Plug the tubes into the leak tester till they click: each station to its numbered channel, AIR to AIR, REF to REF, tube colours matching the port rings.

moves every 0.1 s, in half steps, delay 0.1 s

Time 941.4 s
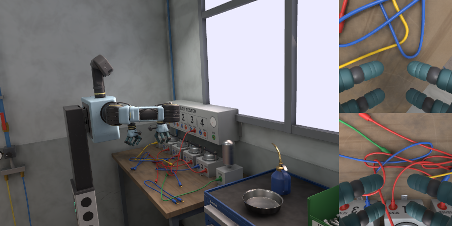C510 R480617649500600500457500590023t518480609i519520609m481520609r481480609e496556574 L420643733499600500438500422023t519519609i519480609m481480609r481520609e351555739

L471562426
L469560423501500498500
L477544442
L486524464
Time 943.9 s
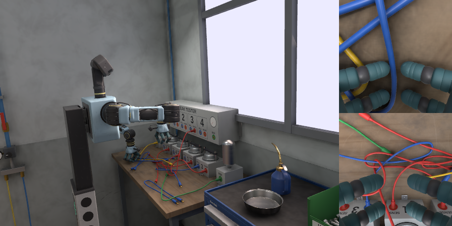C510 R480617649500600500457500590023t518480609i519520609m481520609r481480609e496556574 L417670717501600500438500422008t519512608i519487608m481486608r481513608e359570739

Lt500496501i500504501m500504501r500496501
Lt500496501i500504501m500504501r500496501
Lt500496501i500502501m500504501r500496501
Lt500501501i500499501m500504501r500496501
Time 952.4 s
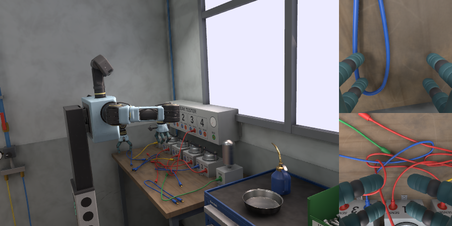C510 R480617649500600500457500590023t518480609i519520609m481520609r481480609e496556574 L396659763500600500403500478075t519546631i519454631m481455631r481545631e345552737

L491434496e466484483
L481424493e458474473
L467426491e450472467
L455436487
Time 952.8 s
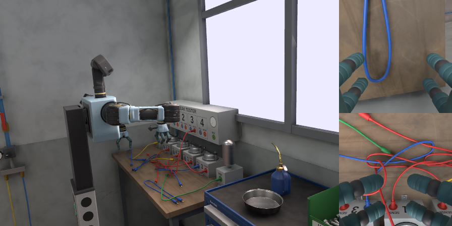C510 R480617649500600500457500590023t518480609i519520609m481520609r481480609e496556574 L396650763501600500403501478075t519546631i519454631m481454631r481545631e341549734

L463454489
hold
hold
hold
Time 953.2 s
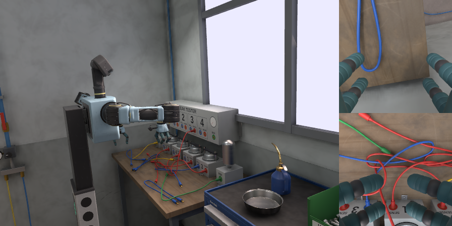C510 R480617649500600500457500590023t518480609i519520609m481520609r481480609e496556574 L390642761501600500403501478075t519546631i519454631m481454631r481546631e334545729

hold
hold
R512498466 L513502464500512500500t500497497i500505495m500504495r500496495
R528500434 L528508434500526500500t500487487i500515484m500515484r500486484
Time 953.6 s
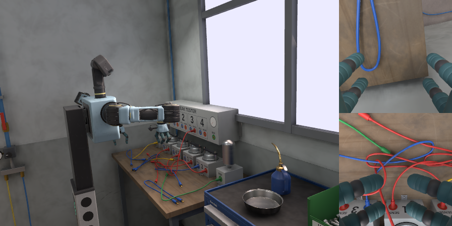C510 R480617649500600500457500590023t518480609i519520609m481520609r481480609e496556574 L390641761500600500403500478075t519546631i519454631m481454631r481546631e334545729

R545500398 L540512408500552500500t500484482i500517482m500516482r500484482
R557500374 L545512399500574500500t500487485i500513485m500513485r500487485
R561500365e478488367 L543510403500590500500t500492490i500508490m500508490r500491490
R561500365 L539510410500598500500t500492494i500508494m500508494r500492494
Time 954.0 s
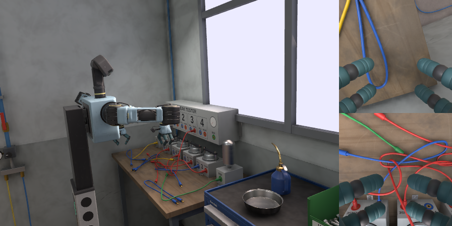C510 R486617637500600500457499590023t518480609i519520609m481520609r481480609e496556560 L395643751500600500400500499043t518530615i519470615m481470615r481530615e335545730

R554500380 L535510419500600500500t500492496i500508496m500508496r500492496
R545498398 L531510426498602499500t500500499i500502499m500502499r500499499
R530500430 L531510428497602501500t500496498i500506497m500506497r500495497
L529508432500602500500t500499500i500502499m500502499r500498499
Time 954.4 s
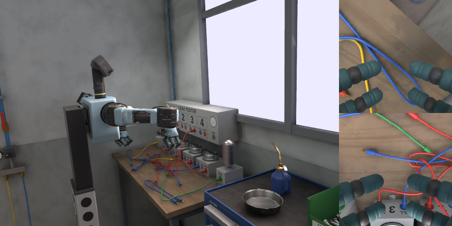C510 R495617618500600501457499590023t518480609i519520609m481520609r481480609e490555541 L401645737500600500414500550027t519522609i519478609m481478609r481522610e338547732

L530508434500602500500t500496498i500505497m500505497r500494497
L529508436500602500500t500500501i500499501m500500501r500500501
L526508437500600500500t500498499i500502499m500502499r500498499
L526508437500600500500t500500501i500499502m500499502r500501501
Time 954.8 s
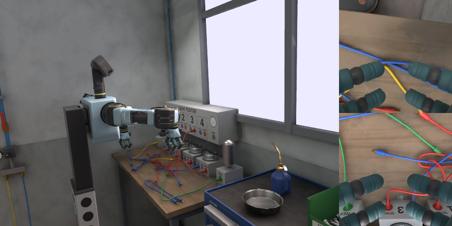C510 R497618613500600500457500590023t518480609i519520609m481520609r481480609e488555537 L406646727500600500453500588022t519520608i519481607m481481608r481519608e342550735

L526508437498600499500
L525508439498602499500i500499501m500499501
L527508440498602499500
L527508440500602500500
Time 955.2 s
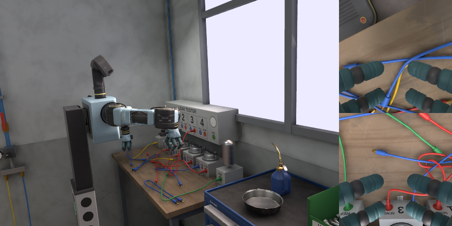C510 R497618613500600500457500590023t518480609i519520609m481520609r481480609e488555537 L410648718500600500506500600023t519520609i519480609m481480609r481519609e348554738

L528508438500602500500
L526508437500602500500e551536514
L527508435500600500500
L527508435500600500500
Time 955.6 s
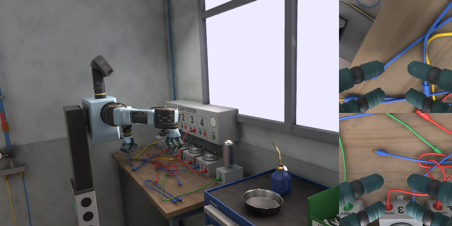C510 R497618613500600500457500590023t518480609i519520609m481520609r481480609e488555537 L415649708499600500558501582023t519520609i519480609m481480609r481520609e354560740

L528508434500602500500
L529508432500602500500
L533508427498602499500
L534510421498600499500
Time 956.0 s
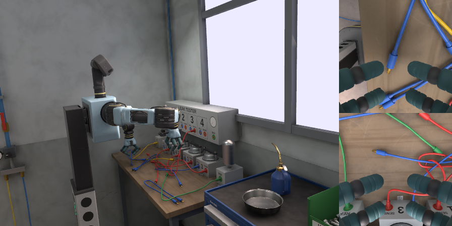C510 R497618613500600500457500590023t518480609i519520609m481520609r481480609e488554537 L419650698499600500592501540023t519520609i519480609m481480609r481520609e364567741

L538512414498600499500e596548491
L541512407498596499500
L542512405500578500500
L539510410501556498500
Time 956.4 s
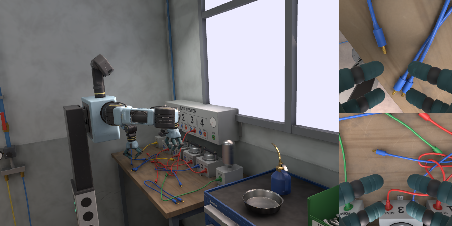C510 R497618613500600500457500590023t518480609i519520609m481520609r481480609e488554537 L425652686499600500599501487023t519520609i519480609m481480609r481520609e378575740

L528506434
L515504460
R498498499
L498500495498502499500
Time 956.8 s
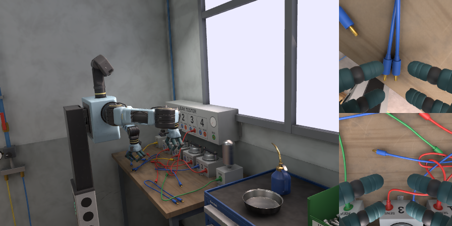C510 R498618613500600500457500590023t518480609i519520609m481520609r481480609e488554537 L431654674500600501593501463023t519520609i519480609m481480609r481520609e390581736

hold
hold
hold
hold
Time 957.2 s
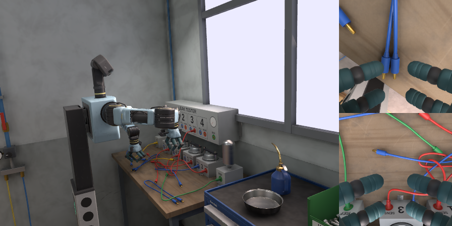C510 R498618613500600500457500590023t518480609i519520609m481520609r481480609e488554537 L431654673500600500593500462023t519520609i519480609m481480609r481520609e391581736

hold
L497500501
R496498503 L498502504
hold
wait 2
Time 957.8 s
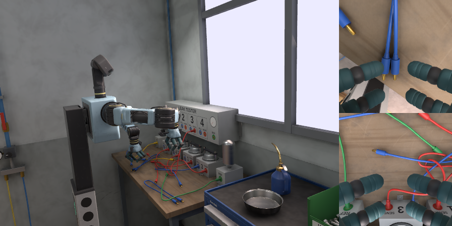C510 R498617613500600500457500590023t518480609i519520609m481520609r481480609e489554538 L431654674500600500593500462023t519520609i519480609m481480609r481520609e390581736

R496500498
hold
hold
L504520500
L511540501503502499500
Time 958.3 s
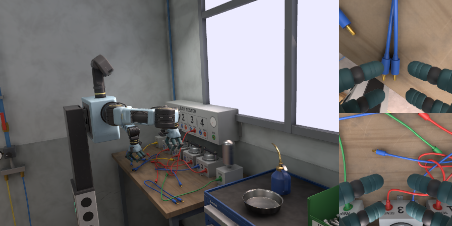C510 R497618613500600500457500590023t518480609i519520609m481520609r481480609e488554538 L431654674500600500593500462023t519520609i519480609m481480609r481520609e390581736

L516558503
L518562504504504497500
L512558503
L508550502
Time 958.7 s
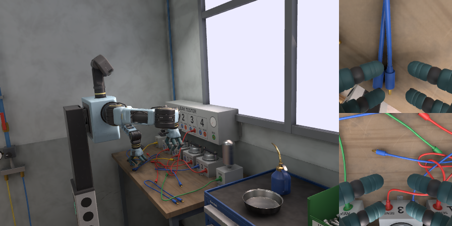C510 R497618613500600500457500590023t518480609i519520609m481520609r481480609e488554538 L434663674500600501592500461023t519520609i519480609m481480609r481520609e392584734

L511534496
L520522492
L527512486
L529510485
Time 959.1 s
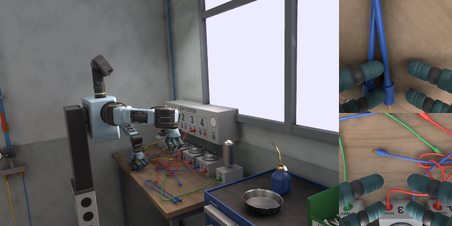C510 R497617613500600500457500590023t518480609i519520609m481520609r481480609e489554538 L436668674501600502592500461023t519520609i519480609m481481608r481520609e394586732

R500500500 L520512492
L505516498m500500502
L495512502
Li500500501
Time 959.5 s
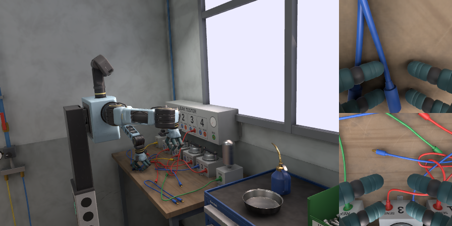C510 R498618613500600500457500590023t518480609i519520609m481520609r481480609e489554538 L439670673501600502592500461023t519520609i519481608m481480609r481519608e397588730

Lt500495500i500504501m500504501r500496501
Lm500504501
Lt500495500i500504501m500504501r500496501
L497506501t500495500i500504500m500504501r500496501
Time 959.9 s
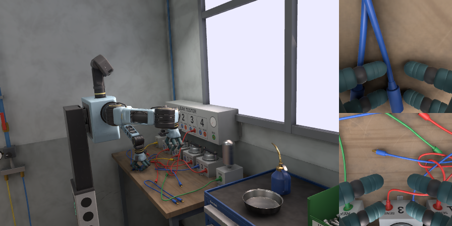C510 R497618613500600500457500590023t518480609i519520609m481520609r481480609e489554538 L438670673501600501592500461015t519516609i519484609m481484608r481516608e396588730

Lt500495500i500504500m500504501r500496501
Lt500495501i500504501m500499501r500501501
Lt500495501i500504501
Lt500495500i500504500
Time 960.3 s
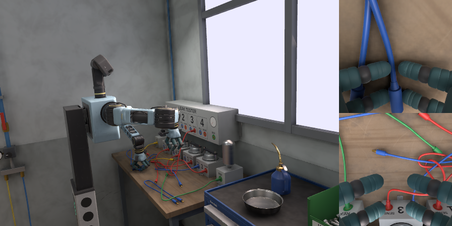C510 R497618613500600500457500590023t518480609i519520609m481520609r481480609e489554538 L438670673501600501592500461005t519510609i519488609m481486608r481515608e396588730

Lt500495500i500505500
Lt500495500
Lt500499500i500500501m500499501r500501501
Lt500493494i500511492m500511493r500489493
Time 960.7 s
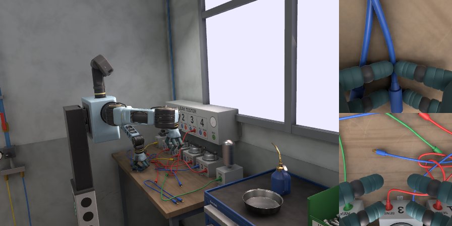C510 R498618613500600500457500590023t518480609i519520609m481520609r481480609e489554538 L438670673501600502592500461000t519506609i519490609m481486608r481515608e397588730

Lt500487487i500520480m500521482r500479482
Lt500483481i500525471m500524474r500475474
Lt500484483i500524473r500477476
Lm500523476
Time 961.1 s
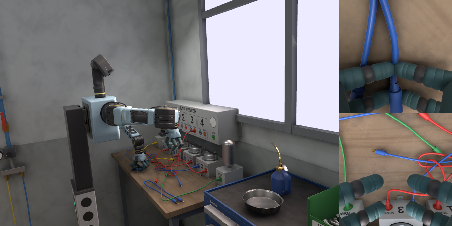C510 R497618613500600500457500590023t518480609i519520609m481520609r481480609e489554538 L438670673501600502592500461000t519505608i519492607m481488607r481512607e396588730

hold
hold
hold
L498474499
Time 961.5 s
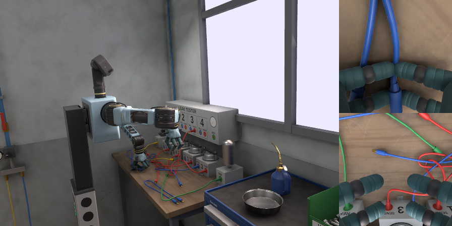C510 R497618613500600500457500590023t518480609i519520609m481520609r481480609e489554538 L438670673501600502592500461000t519505608i519492607m481488607r481512607e396588730

L498450499
L500450496497500501500
L502472492
L502508492
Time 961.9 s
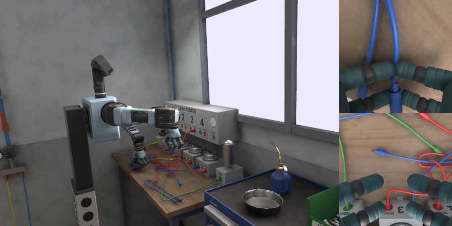C510 R498618613500600500457500590023t518480609i519520609m481520609r481480609e489554538 L438665673501600501592500461000t519505608i519492607m481488607r481512607e396586731

L501530494
L499532497499500502500
L496522498
hold
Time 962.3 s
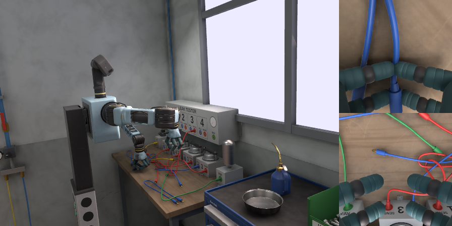C510 R498618613500600500457500590023t518480609i519520609m481520609r481480609e489554538 L439668672500600500592500461000t519505608i519492608m481488607r481512607e397587730

hold
L498500499
hold
Lt500484485i500523475m500523477r500478478
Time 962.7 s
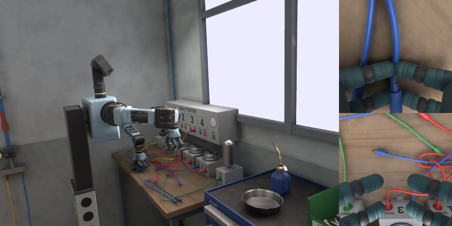C510 R497618613500600500457500590023t518480609i519520609m481520609r481480609e489554538 L438669672500600500592501461000t519505608i519492608m481488607r481512607e397588730

L500498500t500491497i500517490m500518492r500483492
L500496500499500497500t500514516i500493514m500495515r500506515
L500494500t500535521i500470520m500476520r500524520
L500494500t500537516i500467516m500468517r500532517
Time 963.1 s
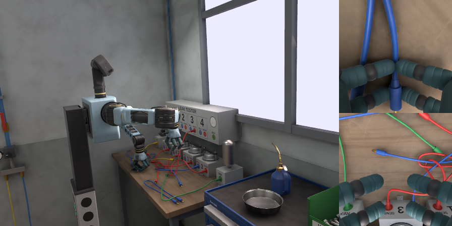C510 R498618613500600500457500590023t518480609i519520609m481520609r481480609e489554538 L439668672500600500592500461001t519508615i519491615m481486615r481514615e397588730

L497502501t500539510i500459511m500464512r500535512
L498512504t500535503i500463504m500467505r500530505
L496514505t500524499i500468501m500469502r500523501
L493512505t500500501i500473498m500471499r500516499
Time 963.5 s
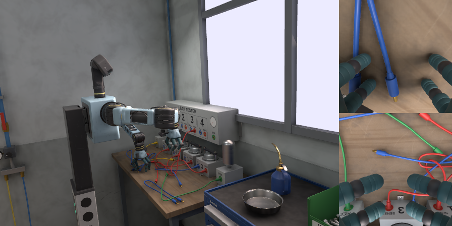C510 R498618613500600500457500590023t518480609i519520609m481520609r481480609e489554538 L440665671500600500592499461078t519552629i519457629m481463629r481546630e397586731

L490508506t500489501i500490499m500476499r500510499
L490502506t500487501i500510501m500477499r500497500
L491496505t500487503i500518504m500505501r500488503
L494490504t500472500i500544499m500548491r500457498
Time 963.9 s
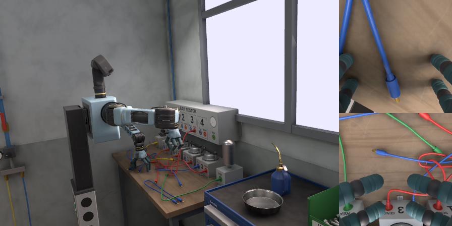C510 R497618613500600500457500590023t518480609i519520609m481520609r481480609e489554538 L439665671501600500592499461088t519548629i519444629m481439629r481556629e397586731

L497488501t500460492i500562484m500569474r500437483
L498488499t500461486i500561475m500557461r500439474
L498488499t500518500i500480500m500478504r500521500
L497488501i500457507m500463514r500539506
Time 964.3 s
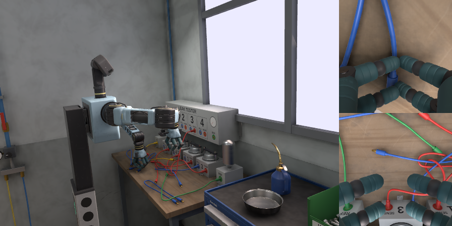C510 R498618613500600500457500590023t518480609i519520609m481520609r481480609e489554538 L439663672501600500592499461000t519510623i519499620m481498611r481505623e397586732

L497488501i500459508r500537505
L497490501i500480501m500478505r500519500
L497490501t500504500
L497490501r500502500
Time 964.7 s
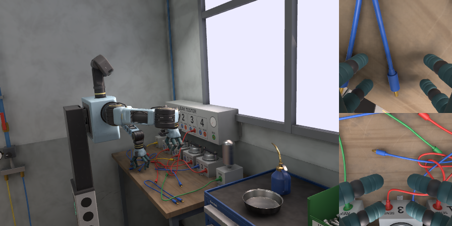C510 R497618613500600500457500590023t518480609i519520609m481520609r481480609e489554538 L439662672501600500592499461067t518542629i519458629m481461628r481542629e396585732

L496490500
L496488498
L496484498
L498476499
